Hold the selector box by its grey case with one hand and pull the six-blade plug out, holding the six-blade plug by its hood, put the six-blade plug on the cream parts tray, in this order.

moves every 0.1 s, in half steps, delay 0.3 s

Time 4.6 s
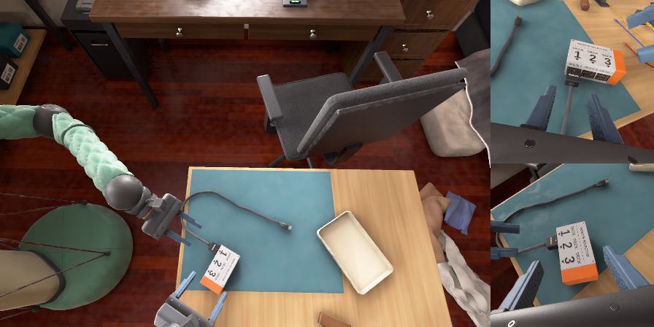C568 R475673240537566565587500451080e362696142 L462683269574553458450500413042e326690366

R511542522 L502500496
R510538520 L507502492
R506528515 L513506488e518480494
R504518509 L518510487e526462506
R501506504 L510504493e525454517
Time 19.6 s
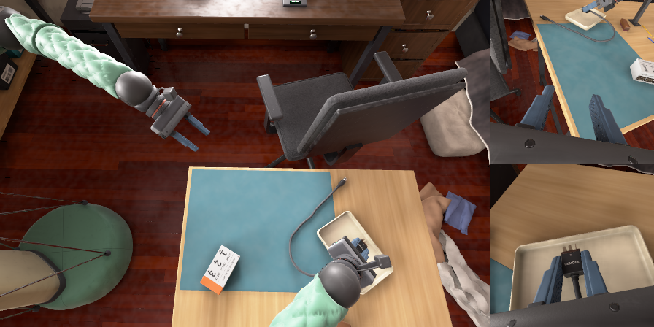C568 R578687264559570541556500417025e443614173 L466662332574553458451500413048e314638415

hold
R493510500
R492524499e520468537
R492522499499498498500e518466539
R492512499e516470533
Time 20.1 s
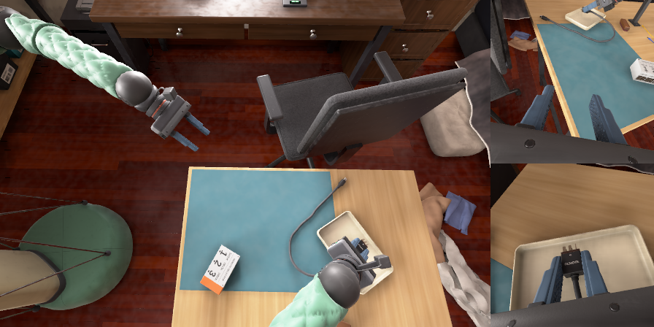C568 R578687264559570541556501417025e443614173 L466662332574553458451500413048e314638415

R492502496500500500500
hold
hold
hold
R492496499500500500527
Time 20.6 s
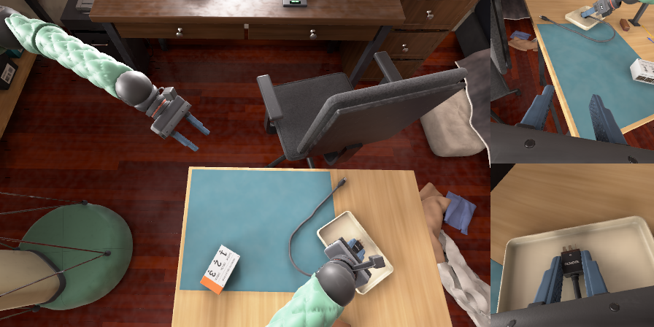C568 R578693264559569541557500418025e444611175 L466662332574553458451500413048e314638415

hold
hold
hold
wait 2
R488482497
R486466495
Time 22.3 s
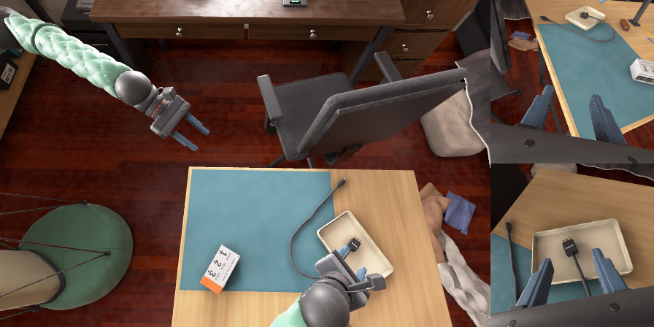C568 R565670254559569541557500418052e429637157 L466662332574553458451500413048e313638415

hold
R496494501 L497496500
hold
R494494502 L497496500
hold
hold
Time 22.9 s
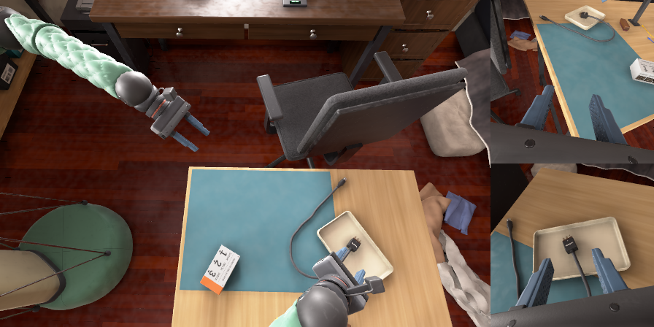C568 R564669254559569541557500418052e428638157 L466662332574553458451500413048e314638415

R496496501
hold
hold
hold
hold
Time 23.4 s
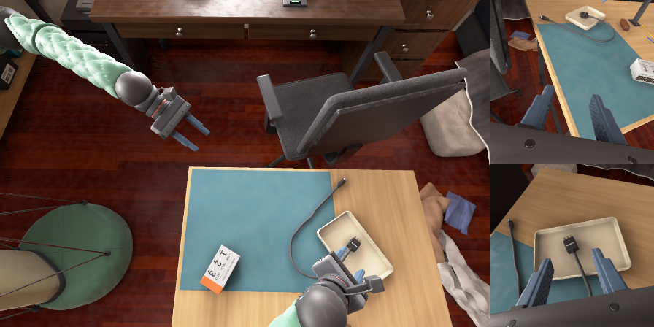C568 R563669254559569541557500418052e428638157 L466662332574553458451500413048e314638415

hold
hold
hold
hold
hold
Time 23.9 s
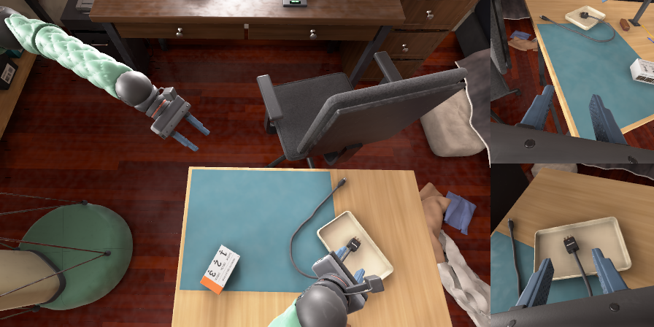C568 R563669254559569541557500418052e428638157 L466662332574553458451500413048e314638415

done
